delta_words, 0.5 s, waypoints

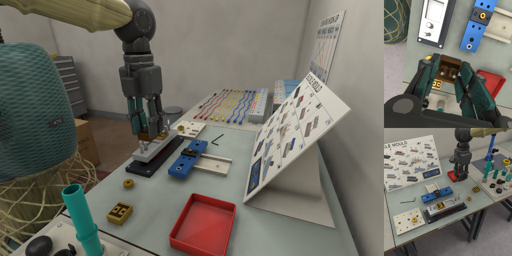R -117 195 443, -1 100 1, 93 1 -38, 38. Camera 372, -1 41 91, 100 2 0

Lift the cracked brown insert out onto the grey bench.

R right 11 down 115 near 58 tipaway 0 close 38
